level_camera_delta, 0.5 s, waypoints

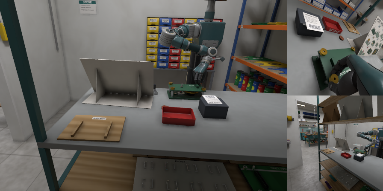R 401 372 1121, 1 100 -2, -76 0 -65, 18, tips 15 30 124, 23 62 124, 6 65 125, -10 40 58, -21 40 53. Base. Camera 455, 1 39 92, 100 -2 0

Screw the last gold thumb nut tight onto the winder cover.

R497501500502632499486t501516495i499495498m499490496r499502498l500501499 B500500500
